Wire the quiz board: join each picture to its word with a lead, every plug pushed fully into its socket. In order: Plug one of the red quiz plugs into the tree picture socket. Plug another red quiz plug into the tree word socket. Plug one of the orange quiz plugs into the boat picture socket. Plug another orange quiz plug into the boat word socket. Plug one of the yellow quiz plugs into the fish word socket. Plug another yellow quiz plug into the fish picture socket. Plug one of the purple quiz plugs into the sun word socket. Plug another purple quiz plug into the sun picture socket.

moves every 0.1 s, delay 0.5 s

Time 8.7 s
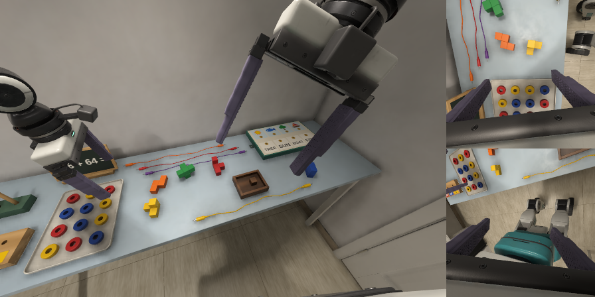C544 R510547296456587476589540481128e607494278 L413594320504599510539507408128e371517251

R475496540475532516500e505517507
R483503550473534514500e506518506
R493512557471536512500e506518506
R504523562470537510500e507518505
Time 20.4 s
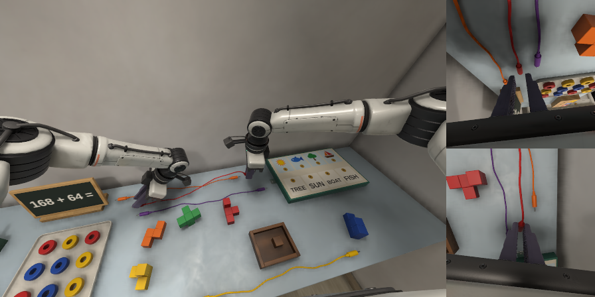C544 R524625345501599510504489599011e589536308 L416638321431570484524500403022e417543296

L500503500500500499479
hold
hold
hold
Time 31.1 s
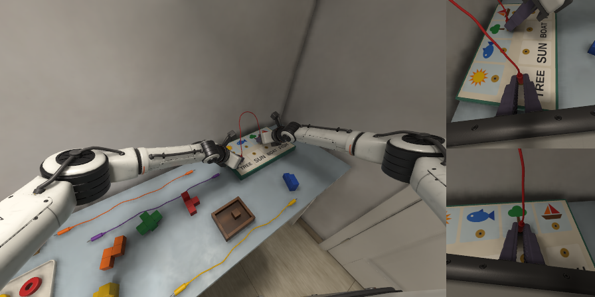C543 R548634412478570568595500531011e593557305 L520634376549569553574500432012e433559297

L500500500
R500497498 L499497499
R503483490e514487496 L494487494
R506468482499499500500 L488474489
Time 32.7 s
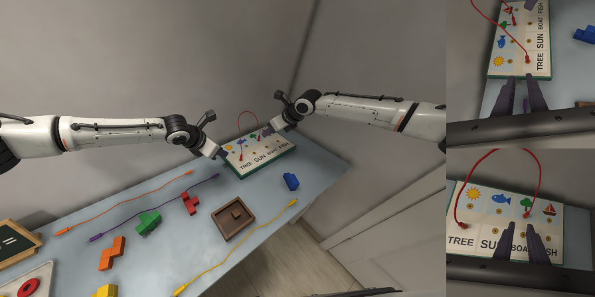C544 R549611393481585550582486555034e604539299 L496610361544578545568504427024e406536292

R495494474492488489500 L457495483496506509500
R495495474492487489500 L456496483495506509500e482492483
R495495474491487488500 L457497483495505509500e484491483
R495494475492488488500 L457496483496505509500e485493483
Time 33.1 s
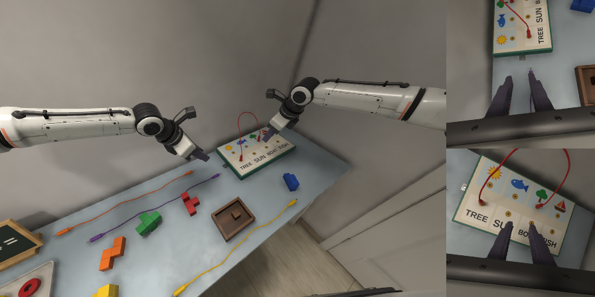C544 R547607382489593536567480572034e602532300 L478607354536586537560508421034e395531285

R495496474492488488500 L456497483496506509500e485495482
R494495474492488489500 L456496483496506509500e486495482
R494495474492488489500 L457497482496506509500e488496483
R494495474492487488500 L457496483496506509500e489496483
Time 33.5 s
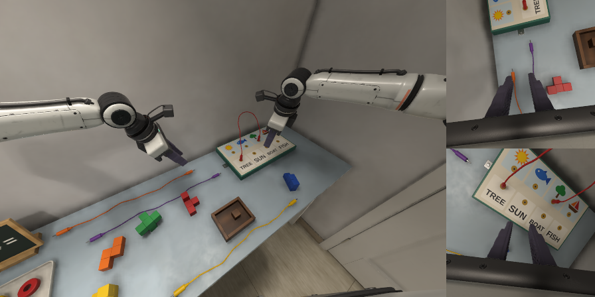C544 R545604370500597523548479585034e598528302 L458605346528592528551511415034e386528277

R495496474492487488500 L456496483496505509500
R495496476492489489500 L459497484496505509500
R497498485495494493500 L475498490497503506500
R499500496498498498500
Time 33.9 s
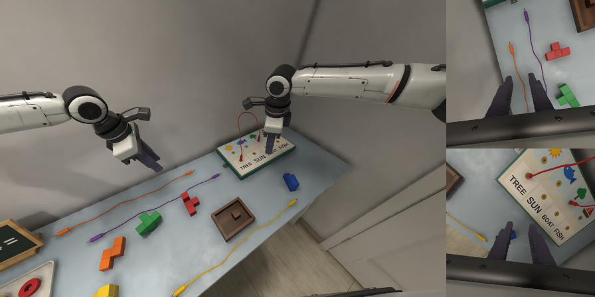C544 R543602359515598513527483595034e592524305 L439603339517596521542512410034e379525268

hold
hold
B500500501
B501500508
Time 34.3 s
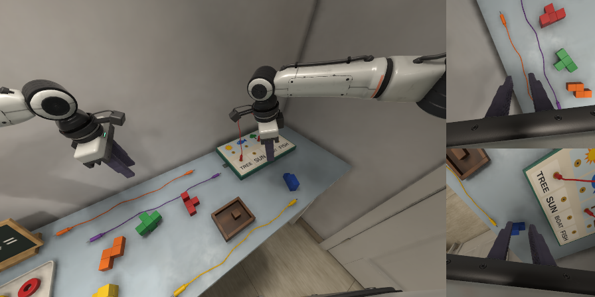C544 R540600347530595506506492599034e585521307 L420601331506599515532512406034e374524260

R500500500 B503500520
R499500500 L499500500 B506500534
B508500547
L499501500 B509501558
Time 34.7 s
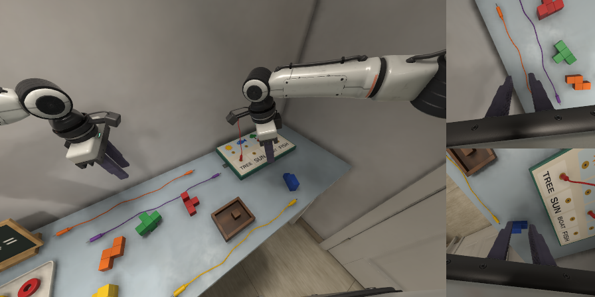C544 R540600346532595505504494600034e583521308 L418601330504599513532511406034e373524260

R499500500 L499500499 B510501565
L499500499 B511501569
R499500500 B511500571
B510500570
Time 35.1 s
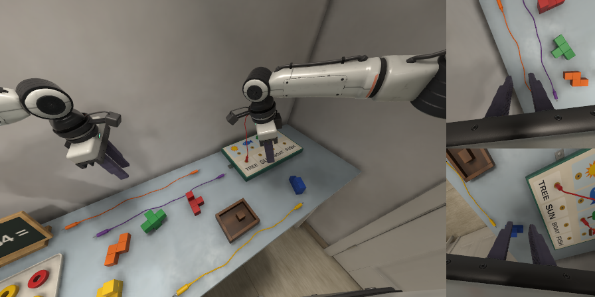C544 R540600346531595505504494600034e583521308 L418601330504599513532511406034e373524260

R500500500 B510501566
B509501559
B507501549
B505500536
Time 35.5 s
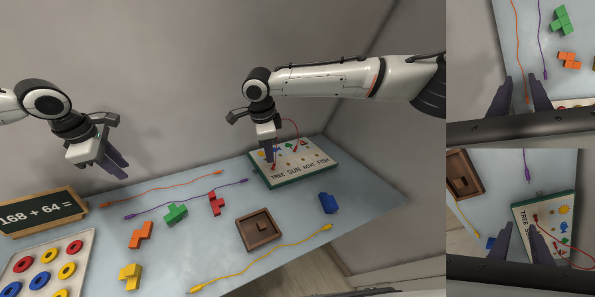C544 R540600346532595504504494600034e583521308 L418601330504599513532512406034e373524259

B504500522
R502500500 L501500501 B502500509
R502500500 L502500501
hold
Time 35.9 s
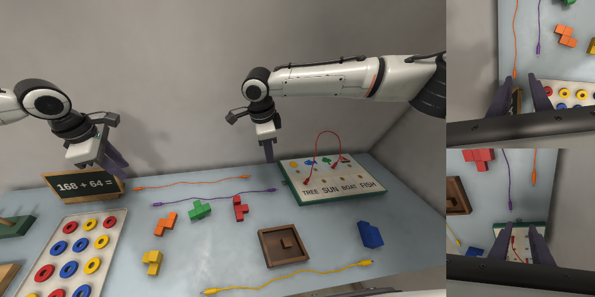C544 R540600346532595504505494600034e583521308 L418601330504599514532511406034e373524259

hold
hold
R498517498499499493500 L500509507500500501500
R497534497498498485500 L501516514499500502500
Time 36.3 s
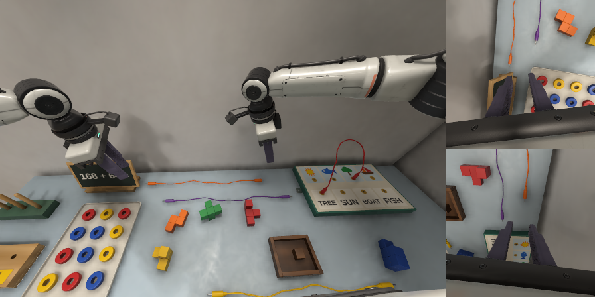C544 R540600346532595504504494600034e583521308 L418601330504599513532511406034e373524259

R496540499498497482500 L501520517499500502500
R497539502498497483500 L501520517499501502500
R497538505498498483500 L501519516499501503500
R497538509498498484500e449534503 L501519516500500503500
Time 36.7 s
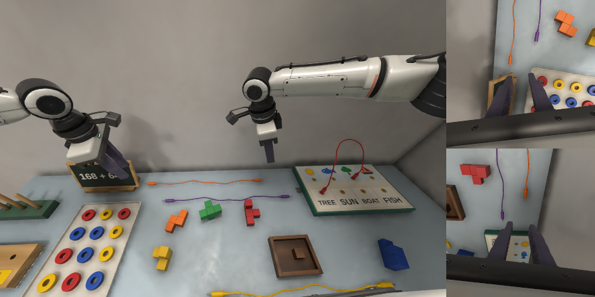C544 R540600346532595505504494600034e584521308 L418601330504599513532511406034e373524260

R498536511499497486500e453534498 L501519516500500502500
R498531511499498490500e463532494 L501518515500500502500
R499518507500499495500 L501511510
R500506503 L500503503500500501500
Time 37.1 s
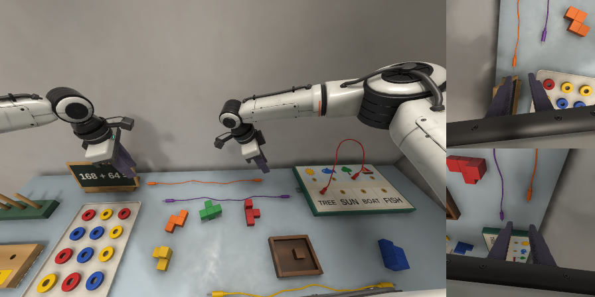C544 R539616346553584503500497600034e566531313 L419609337501599512531511405034e378527267

hold
L500499500
hold
hold
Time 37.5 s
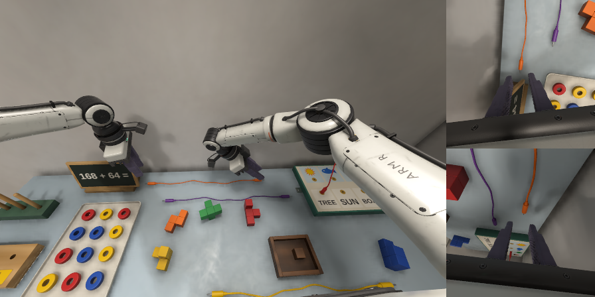C544 R538631350570571502497501600034e545546313 L419617344497599511530511405034e384530275

R500510500500500500488
R500519500
R500520500
R500516500
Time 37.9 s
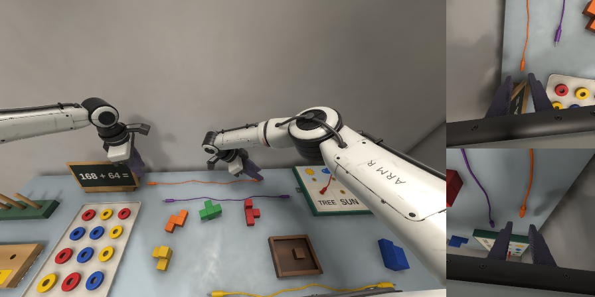C544 R538633351571570503496500600034e544548312 L419618345497599510530511405034e384530276

R499512499
R500508500
R500504500
hold
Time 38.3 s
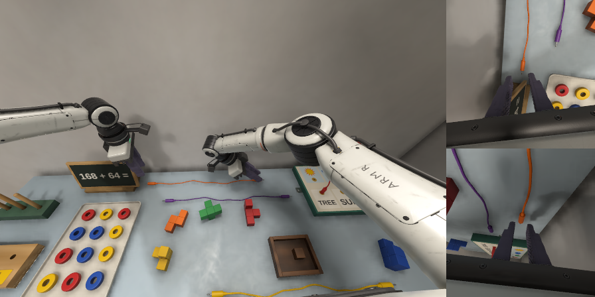C544 R538638351571570502497500600022e543551312 L419618345497599511530511405034e384530276

hold
R501503501500500501478
hold
hold
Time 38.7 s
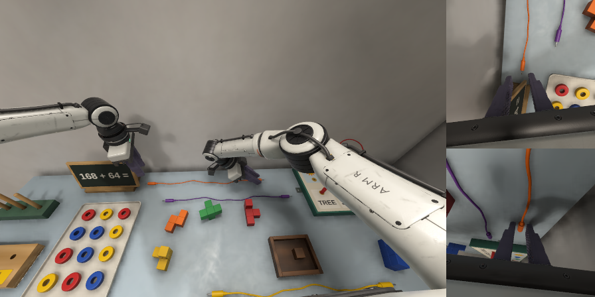C544 R538642351571570503496500600022e541555311 L420618345497599511530511405034e384530276

hold
R501503500
hold
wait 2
R498495499500501506500 L500502496498502507500
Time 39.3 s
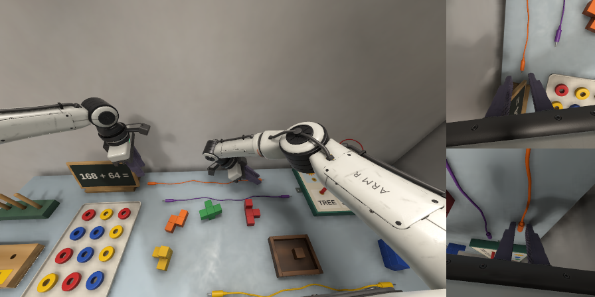C544 R537642351571570503496500600012e541555311 L419618345497599511530511405034e384530276

R496488499501502513500 L500504491495504514500e519490516
R496484499502503516500 L502507493494505517500e526492521
R496485498502503517500 L501510497495505518500
R495487498502503518500e540478503 L500512500495505518500
R496488499502504518500e540480500 L500512502495505517500
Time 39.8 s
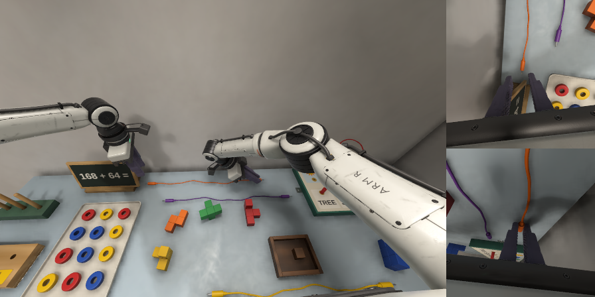C544 R537642351570571503496500600012e541555311 L419618344495599510530511405034e385530276

R496488499502504517500 L501512503495504517500
R495487499502503517500 L501512504495504517500
R496488498502503517500 L501512505494505517500
R496488499502503518500 L500512506495505517500e537526514
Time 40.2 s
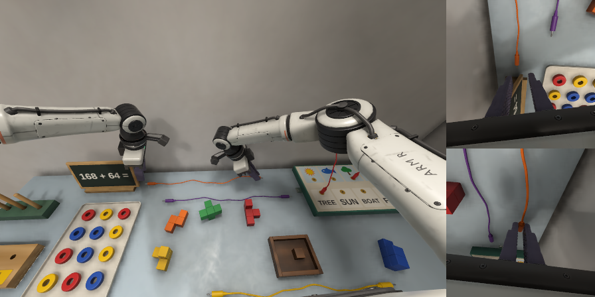C544 R535635350551586503501496600012e557545314 L420622342470595504520510402034e395528284

R496488499501503518500 L501513506496504515500e532531509
R496489499501503516500 L501514506496504513500e532527506
R497493499501502510500 L500508504
L500502502500501502500
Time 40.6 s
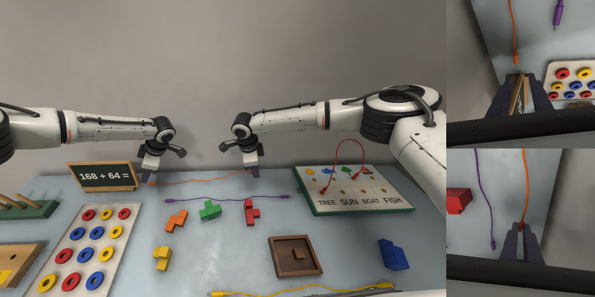C544 R533630349527596505507493599012e574538313 L420627343447585499511505401034e411533293

hold
hold
hold
hold
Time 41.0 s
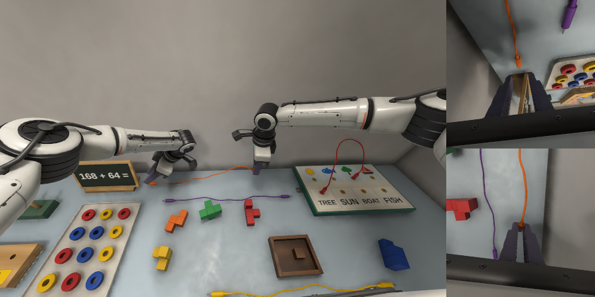C544 R532625349502600507513493599012e590536307 L420632346430571497504500400034e426545298

hold
R501500500
hold
hold
hold
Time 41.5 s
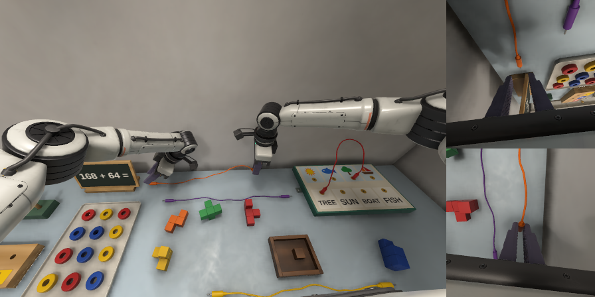C544 R531625349501600507514493599012e592536307 L420632346429571498504500400034e428545298

L503503500500500500488
L506507500
L505513500
L502517500
L500517500e503517498
L500514500e501516498
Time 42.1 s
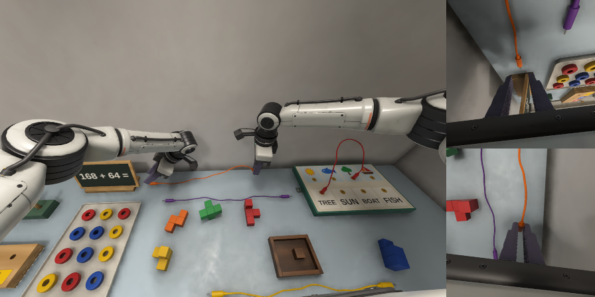C544 R532625349501600507514493599012e592536306 L420632346430571498504500400034e428545298

L499510500
L500507500
L500504500
hold
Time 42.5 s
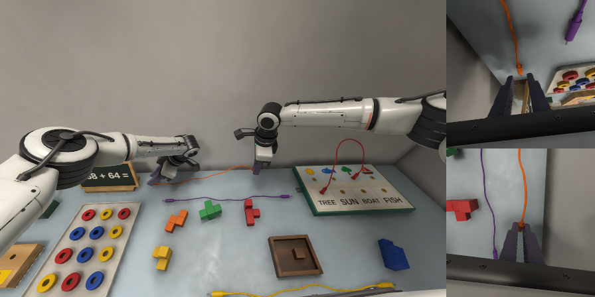C544 R532625349501600507514493599012e592536306 L422638346430571497504500400022e430550298

hold
L500503500500500500478
hold
hold
